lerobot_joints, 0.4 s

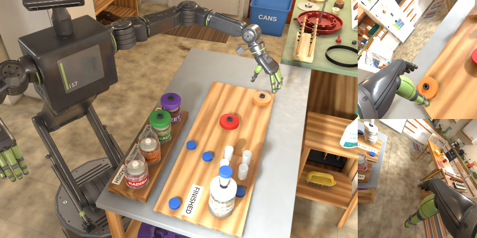R joints 53 83 -12 128 87 -97 39, 358 -350 282, 0 0 -100, 100 0 0, 96, tips 15 -12 123, 21 106 124, 4 106 125, -13 107 122, -28 104 102. L joints 97 88 -100 73 99 -50 -12, 455 627 102, 1 0 -100, -99 -10 -1, 95, tips 15 8 124, 21 -102 126, 4 -102 125, -13 -103 122, -28 -100 104. Torso joints 376. Base. Camera 1112 -414 991, -56 48 -68, 65 76 0
{"right_j1.pos": 52.7, "right_j2.pos": 83.1, "right_j3.pos": -11.7, "right_j4.pos": 127.6, "right_j5.pos": 87.3, "right_j6.pos": -97.4, "right_j7.pos": 39.1, "right_grip.pos": 100, "right_thumb_x.pos": 14.9, "right_thumb_y.pos": -12.0, "right_thumb_z.pos": 123.1, "right_index_x.pos": 21.1, "right_index_y.pos": 105.6, "right_index_z.pos": 124.2, "right_middle_x.pos": 3.9, "right_middle_y.pos": 106.3, "right_middle_z.pos": 125.3, "right_ring_x.pos": -12.5, "right_ring_y.pos": 106.7, "right_ring_z.pos": 121.6, "right_little_x.pos": -28.2, "right_little_y.pos": 104.4, "right_little_z.pos": 102.2, "left_j1.pos": 96.6, "left_j2.pos": 88.1, "left_j3.pos": -100.2, "left_j4.pos": 73.0, "left_j5.pos": 98.9, "left_j6.pos": -49.8, "left_j7.pos": -12.3, "left_grip.pos": 99, "left_thumb_x.pos": 14.6, "left_thumb_y.pos": 8.4, "left_thumb_z.pos": 124.1, "left_index_x.pos": 21.3, "left_index_y.pos": -101.8, "left_index_z.pos": 125.5, "left_middle_x.pos": 4.2, "left_middle_y.pos": -101.9, "left_middle_z.pos": 125.0, "left_ring_x.pos": -12.7, "left_ring_y.pos": -102.6, "left_ring_z.pos": 121.8, "left_little_x.pos": -27.5, "left_little_y.pos": -100.4, "left_little_z.pos": 104.4, "t1.pos": 376.5, "forward.pos": 0.0, "left.pos": 0.0, "turn_left.pos": 0.0}

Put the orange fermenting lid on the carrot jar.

{"right_j1.pos": 52.7, "right_j2.pos": 83.1, "right_j3.pos": -11.7, "right_j4.pos": 127.6, "right_j5.pos": 87.3, "right_j6.pos": -97.4, "right_j7.pos": 39.1, "right_grip.pos": 100, "right_thumb_x.pos": 14.9, "right_thumb_y.pos": -12.0, "right_thumb_z.pos": 123.1, "right_index_x.pos": 21.1, "right_index_y.pos": 105.6, "right_index_z.pos": 124.3, "right_middle_x.pos": 3.9, "right_middle_y.pos": 106.3, "right_middle_z.pos": 125.3, "right_ring_x.pos": -12.6, "right_ring_y.pos": 106.7, "right_ring_z.pos": 121.6, "right_little_x.pos": -28.2, "right_little_y.pos": 104.3, "right_little_z.pos": 102.2, "left_j1.pos": 95.2, "left_j2.pos": 87.4, "left_j3.pos": -99.1, "left_j4.pos": 82.5, "left_j5.pos": 68.5, "left_j6.pos": -55.3, "left_j7.pos": 38.7, "left_grip.pos": 99, "left_thumb_x.pos": 14.6, "left_thumb_y.pos": 8.6, "left_thumb_z.pos": 124.6, "left_index_x.pos": 21.2, "left_index_y.pos": -101.6, "left_index_z.pos": 125.4, "left_middle_x.pos": 4.2, "left_middle_y.pos": -102.0, "left_middle_z.pos": 125.0, "left_ring_x.pos": -12.7, "left_ring_y.pos": -102.8, "left_ring_z.pos": 121.7, "left_little_x.pos": -28.4, "left_little_y.pos": -101.4, "left_little_z.pos": 103.8, "t1.pos": 376.4, "forward.pos": -0.1, "left.pos": -0.1, "turn_left.pos": 0.0}
